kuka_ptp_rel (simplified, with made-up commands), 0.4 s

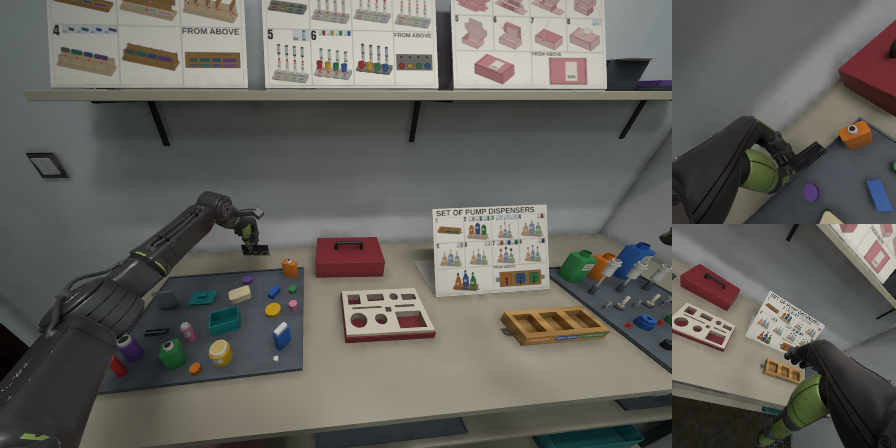R joints 121 72 -58 114 -81 115 -137, 328 -333 466, 0 0 -100, 100 0 0, 96, tips 15 -12 123, 21 106 124, 4 106 125, -13 107 122, -28 104 102. L joints 72 43 -54 57 57 -66 14, 671 402 163, 0 0 -100, -99 -11 0, 0, tips 15 -38 124, 24 -54 125, 6 -53 125, -10 -43 56, -22 -42 51. Torso joints 462. Base. Head 10 30. Camera 111 16 606, 85 15 -50, 17 -99 0

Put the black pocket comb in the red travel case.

R: PTP_REL {A1 -0.08, A2 -0.17, A3 -0.08, A4 -0.10, A5 -0.14, A6 -0.06, A7 0.02}
L: PTP_REL {A1 0.05, A2 -0.18, A3 -0.02, A4 -0.42, A5 0.05, A6 0.12, A7 -0.21}
L: GRIP(0.0)
SET_base({forward -0.1, left 0.0, turn_left -0.01})
